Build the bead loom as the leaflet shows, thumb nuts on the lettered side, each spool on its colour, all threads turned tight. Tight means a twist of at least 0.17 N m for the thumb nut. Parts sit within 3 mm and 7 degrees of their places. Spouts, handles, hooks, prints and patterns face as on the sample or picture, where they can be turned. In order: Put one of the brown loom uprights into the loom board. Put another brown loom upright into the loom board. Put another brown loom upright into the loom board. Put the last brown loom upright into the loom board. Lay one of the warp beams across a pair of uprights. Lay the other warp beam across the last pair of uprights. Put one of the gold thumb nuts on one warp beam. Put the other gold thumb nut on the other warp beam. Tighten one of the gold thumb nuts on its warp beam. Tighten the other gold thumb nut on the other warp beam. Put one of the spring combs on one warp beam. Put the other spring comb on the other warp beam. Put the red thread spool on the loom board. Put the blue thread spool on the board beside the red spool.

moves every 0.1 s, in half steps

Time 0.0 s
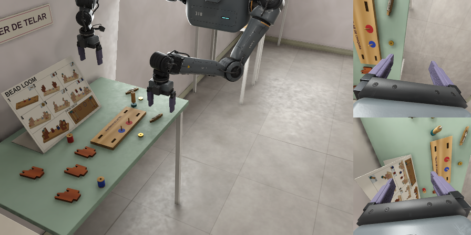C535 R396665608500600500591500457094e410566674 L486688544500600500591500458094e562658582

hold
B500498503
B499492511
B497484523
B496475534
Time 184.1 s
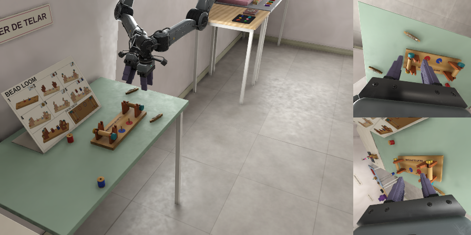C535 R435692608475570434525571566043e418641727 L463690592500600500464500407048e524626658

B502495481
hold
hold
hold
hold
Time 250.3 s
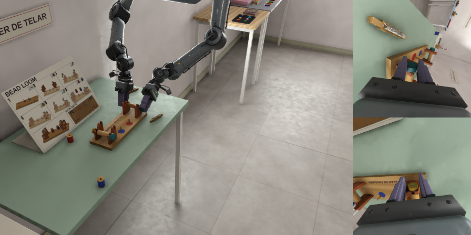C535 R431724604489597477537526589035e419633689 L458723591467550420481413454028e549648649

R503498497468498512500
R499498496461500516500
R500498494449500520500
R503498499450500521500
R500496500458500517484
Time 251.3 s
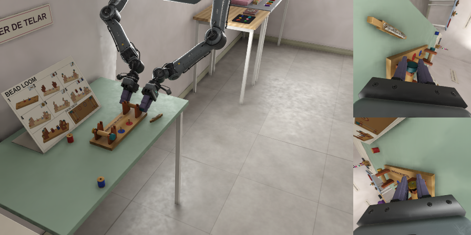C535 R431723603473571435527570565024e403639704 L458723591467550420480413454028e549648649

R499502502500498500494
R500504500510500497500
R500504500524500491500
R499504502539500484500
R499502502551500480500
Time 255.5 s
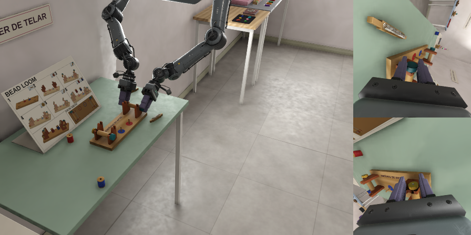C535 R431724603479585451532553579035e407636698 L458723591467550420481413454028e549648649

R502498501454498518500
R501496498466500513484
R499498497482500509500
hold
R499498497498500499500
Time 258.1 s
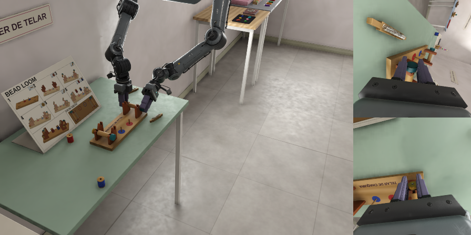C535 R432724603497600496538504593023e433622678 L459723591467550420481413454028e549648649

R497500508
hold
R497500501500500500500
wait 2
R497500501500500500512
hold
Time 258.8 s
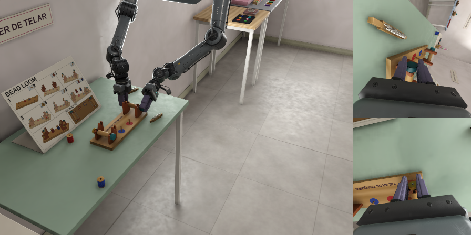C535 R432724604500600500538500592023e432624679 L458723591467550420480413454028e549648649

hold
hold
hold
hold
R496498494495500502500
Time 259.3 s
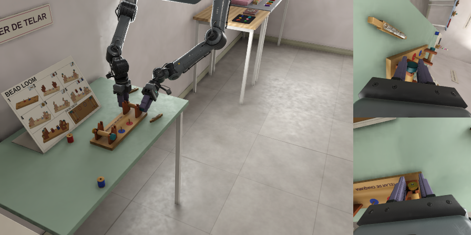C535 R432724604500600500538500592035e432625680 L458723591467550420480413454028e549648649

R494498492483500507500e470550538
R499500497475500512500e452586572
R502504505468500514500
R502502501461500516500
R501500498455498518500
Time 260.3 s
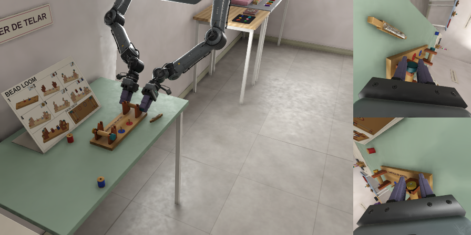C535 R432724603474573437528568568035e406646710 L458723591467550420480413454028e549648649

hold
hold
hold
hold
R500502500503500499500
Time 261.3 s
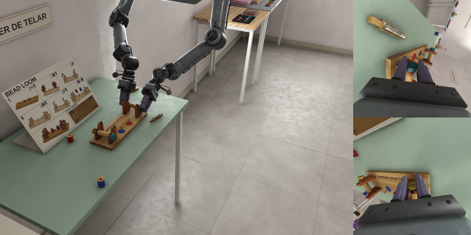C535 R431724603485592464535539585023e414646705 L458723591467550420481413454028e549648649

R501500504532500486500
R501500503518500491500
R501500503
hold
hold
hold
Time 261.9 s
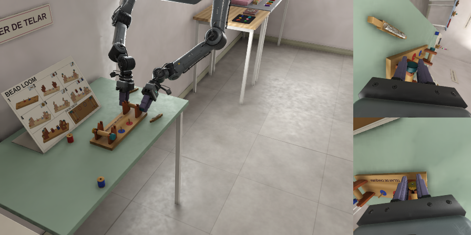C535 R431724604490596475537527589023e420643698 L458723591467550420481413454028e549648649

R498500499515500494500
R498500499529500491500
R498500499529500489500
R495498496525502490500e548422430
R501498503522502491500
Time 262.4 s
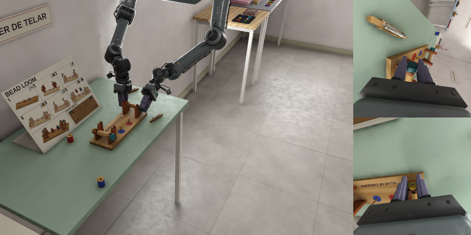C535 R431724603498600495538506592024e429629683 L458723591467550420481414453028e549648649

R504498506512500496500
L502500501
hold
hold
hold
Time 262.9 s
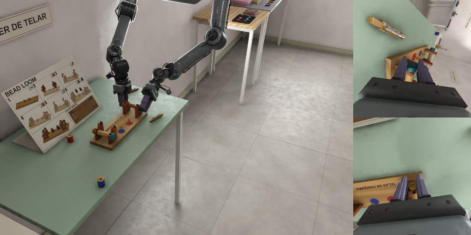C535 R432724604500600500538500592023e432624679 L458723591467550420481414454028e549648649

R499498502503500499490
hold
hold
hold
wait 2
R501500503 L500502500
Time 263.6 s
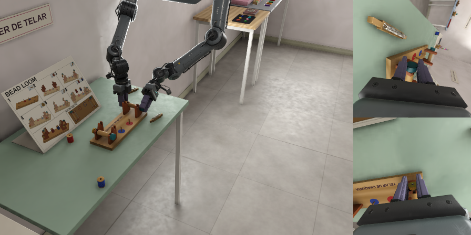C535 R432724604500600500538500592023e432624679 L458723591467550420480414453028e549648649

R502506505500498500500e497512508 L503506503496500501500
R501510509e495522513 L504510506
R502514511500500500500e495524515 L506514506496502499500
R502516513e495520513 L507516509496502499500
R501518515 L507518509
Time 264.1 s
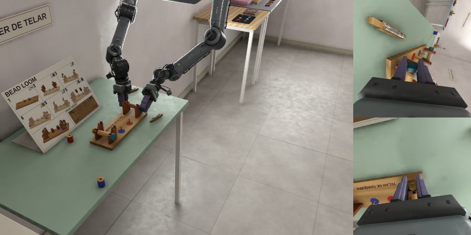C535 R432724604500600499538501592023e431628682 L458723591466547419482412457028e548648650

R502516513502500501500 L507516509
R501512511 L504512506
R502506507 L503506503
R501502504 L502502501503500499500
R501498503502500501512 L500498500503500499513
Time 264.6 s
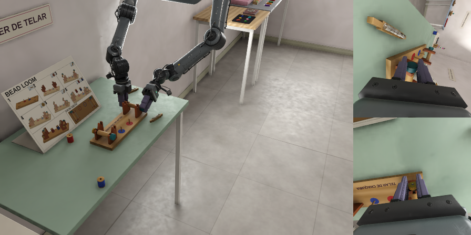C535 R432724604499600499538501593023e431628682 L458723591466547419482412457028e548648649

hold
R500498500
hold
hold
hold
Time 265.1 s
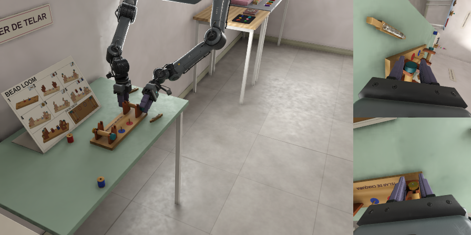C535 R432724604499600500538501593035e431627681 L458722591466548419481412456041e548648649

hold
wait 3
L497502501
hold
hold
hold
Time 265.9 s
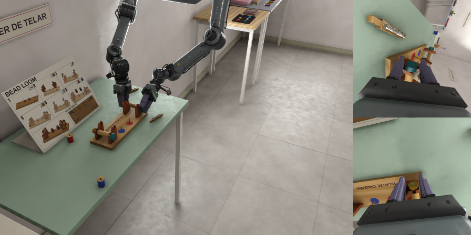C535 R432724604499600500538501593035e431627681 L458723591466548419481412456041e548648649

R497484501501500498500 L509484511503500499500
R494466500 L519466524505500498508
R494450500 L527446526510500497500
R496438501500500500508 L533432528513502498500
R496428505491500497500e469522523 L540428514520502496500
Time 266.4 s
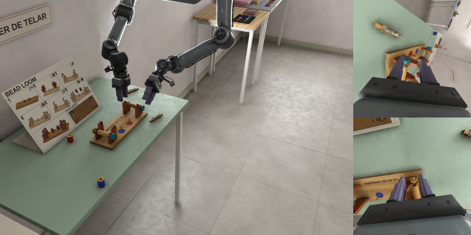C535 R431715604500600500538500593035e427629683 L462714597467553422480415451041e561644644

R497424509480498495500e467542541 L547430497529504495500
R492434516478496497500 L546432490530506498500
R495444515477496494500 L544440490527504497500
R493450514475496493500 L537446492525504496500
R494456513476496496500 L532452492522504497500
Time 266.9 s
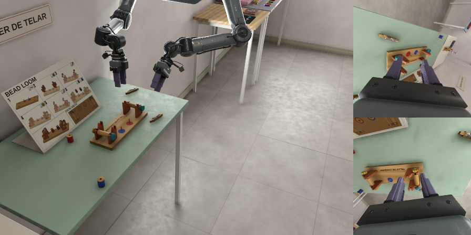C535 R429695607504597478535519591043e420642696 L474693596466572440475431432049e580644649

R496464511482496496500 L532462492520502496500e492526529
R500476506491498497500e504518518 L523478495513502498500
R497490501496500499500
L499502502503500499500
R500502500
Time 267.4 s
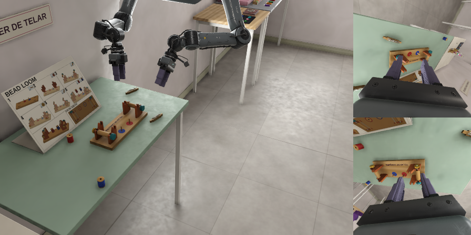C535 R429690609507595469534527590043e420646701 L479688595466578448473439426049e579648653

L498500499
hold
R500500500
B501501500
B506504500
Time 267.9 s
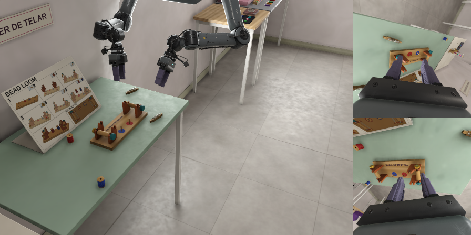C535 R428690609507595469534527590043e420646701 L479688595466579448473439426049e579648653

B515508500
B524512500
B532517500
B539521500
B546525500
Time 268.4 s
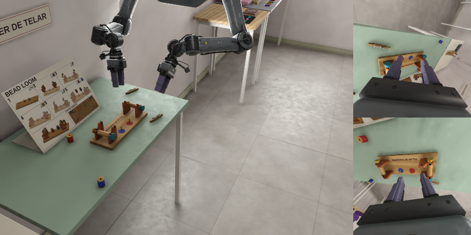C535 R430690590507595469534527590043e421646685 L481688576466579448473439426049e580648637

B551527500
B555529500
B557531500
B558532500
B559531501
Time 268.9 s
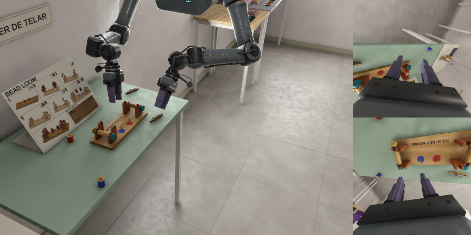C535 R433690554507595469534527590043e424646650 L484688540466578448473439426049e583648602

B558530501
B555530500
B551528500
B546525500
B540521500
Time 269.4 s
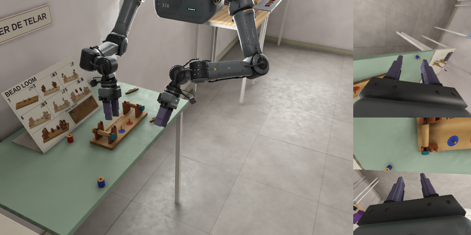C535 R435690524507595469534527590043e426646617 L486688510466578448473439426049e586648569

B533517500
B526514500
B517509500
B508505500
hold
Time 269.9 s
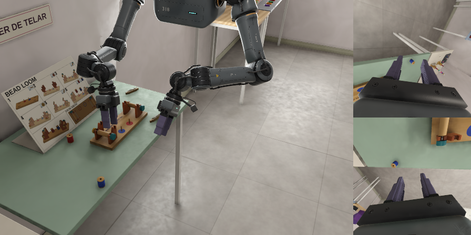C535 R436690510507595469534527590043e427646602 L487688496466579448473439426049e587648555

hold
hold
hold
hold
R500498500e510506501 L497502501
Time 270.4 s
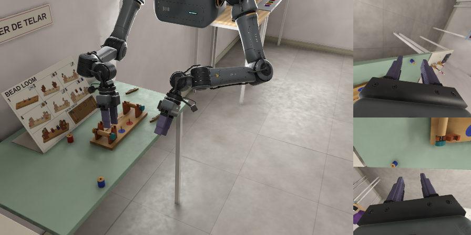C535 R436690511507595469534527590043e428646603 L487688496466579448473439426049e587648555

R492496510497500503500e554528515 L485506512504502499500
R480496527496502505500e575542528 L471510522506502500500
R464500549495504507500e563544543 L454520535511502499500
R449500561492506512500e543542559 L438524544515504501500
R444508570491506514500e515546577 L432526549515506501500
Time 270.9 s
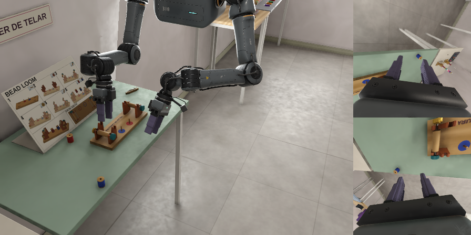C535 R429689520501593464535533588043e442656612 L477692503465582455471445421049e577652557

R446518570491506514500e486542597 L434528549515506499500
R448526565494506513500e454534607 L432526549515504499500
R452530558494506513500e427518608 L432524549515504501500
R459538551492504510500 L434526549516506501500
R463546551493504508500 L434528549517506500500
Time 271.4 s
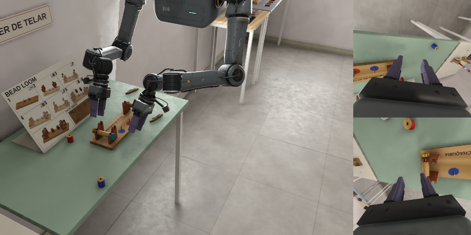C535 R414698538487590458535544583043e427663640 L457700518463588472467459415049e559655560

R464550549493504508500 L432526549515506499500
R466550543493504508500 L432524549515504499500
R471542534 L434524549515504501500
R478532526497502503500 L437524548515504501500
R489518513497502503500 L449520537513504500500
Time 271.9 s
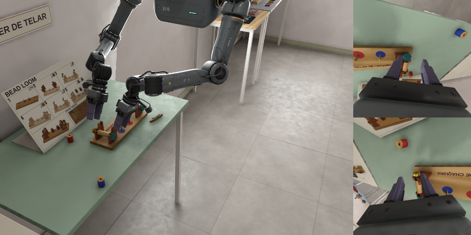C535 R407709547481587454535549580043e410656659 L440707530462591485463470412049e542654564

L460514529511504499500
L480508514
hold
hold
L500500500
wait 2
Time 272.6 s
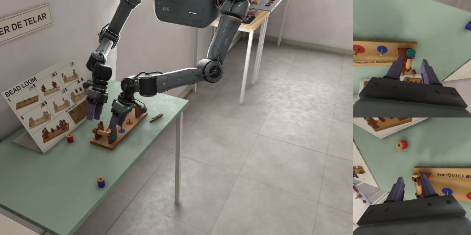C535 R406709548480587454535550579043e409655660 L435709534462592490462474411049e536652565

hold
R498514495 L499516496
R495530490 L498534493
R496540488 L496542492
R496542488502500501492 L496544494499500502492
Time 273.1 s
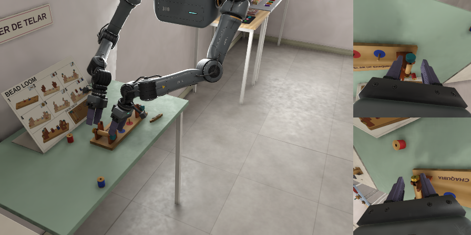C535 R406716546480587454535550579043e408655659 L434716533462592490462474411049e536651564

R498534489 L495538496
R501528490 L495530496
R501524490 L492524497
R501520490 L494522500
R502512494 L496514501
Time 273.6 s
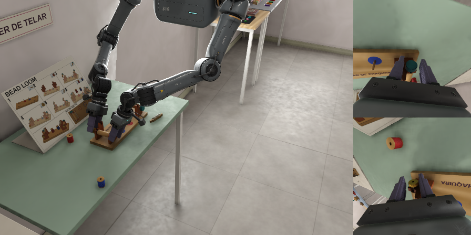C535 R406723543480587455535550580035e408655655 L432724532462592490462474411041e534650563

hold
hold
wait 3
R500500500500500500465 L500500500500500500460
hold
hold
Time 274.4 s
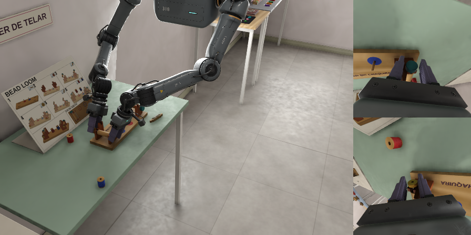C535 R406723543480587455535550580025e408655654 L432724532461592490462474411034e534650563

hold
hold
hold
R500502500508500496500 L501500498492500504500
R500502500523500489500 L499500496480500510500
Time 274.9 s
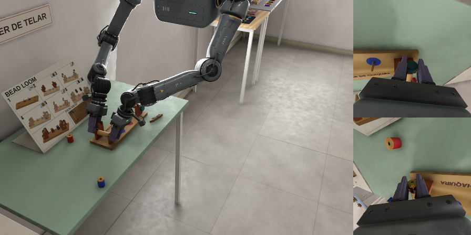C535 R406723543482589459535545582023e409656653 L432724532460590485463469413028e535651563

R499502502540500482500 L500500494468500514500
R499502504550502479500 L499498496458502517500
R499502504555502477500e573496350 L499498496453502520500
R499502504555502477500e565474349 L501500496453502520500
R503502503552502478500 L503500497455502518500
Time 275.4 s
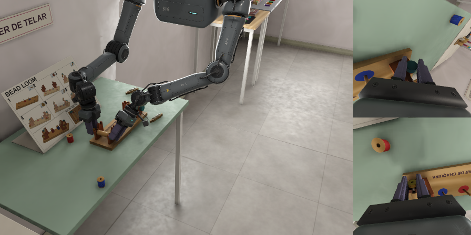C535 R406724544502600505540494592023e426656620 L431723531445568452473431433029e545653561

R505500504550500479500e494434390 L503500497457502515500
R505500504545500480500 L503500499461502514500
R505500504535500485512 L503500499469502510512
R503500503518500491500 L502500501483502505500
R502500501505500498500 L502500501494502500500
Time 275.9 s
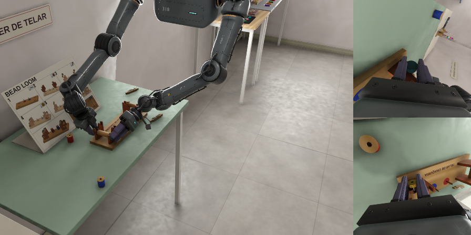C535 R406724544515592535536462585027e421639598 L432723531438547437482413454028e541653564

hold
R501500498493500502500 L500502500506502496500
R499500497478500509500 L500502500518502489500
R497502497464500517500 L500504500531500485500
R498504499455502520500 L501504503540500482500
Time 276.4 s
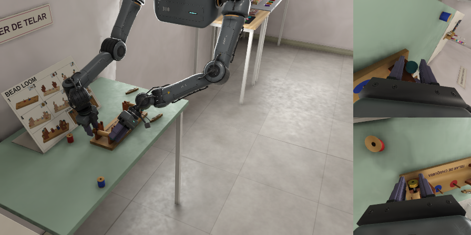C535 R406724544506598516539483590035e425648606 L432724531443562446475424440040e544653561

R496502501450502523500 L501502504545500480500
R494500498447500524500 L501502503545500480500
R497500497445498523500 L501502504548502478500
R501500496445498523500 L501502504548502478500
R504498495450498521500 L501502503543500481500
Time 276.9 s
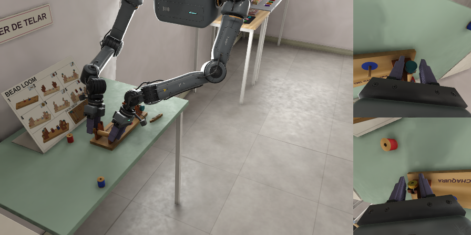C535 R406724543485593468537536586035e415659644 L432724531457588479464462415040e541652562

R503498497459498515465 L502502505533500484460
R498500499476500509500 L502500505518502491500
hold
hold
L498500499500500500500
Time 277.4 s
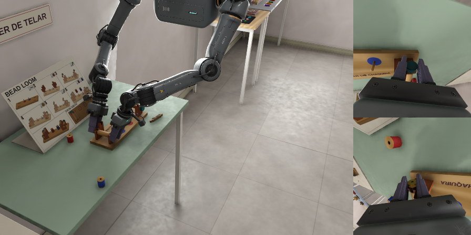C535 R406723543480587454534550579024e407655655 L432724532462592489461474412029e534650563

hold
R498500499504500499500 L498500499497500501500
R498502499518500491500 L499500497485500507500
R497502501533500484500 L499500497470500513500
R499502502547502480500e570522391 L499500496461500516500
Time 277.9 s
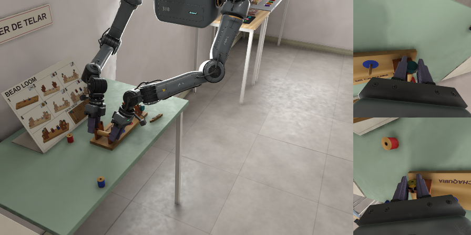C535 R406724543488595470537532587024e412657647 L432724531456586475465458416029e539652563

R499502504554502479500 L499500496455502518500
R499502504555502477500e566480347 L501498496453504520500
R501502504552502478500e547460360 L503498497453504520500
R505500504552500478500 L505500498455502518500
R506500502547500480500 L503500497461502516500
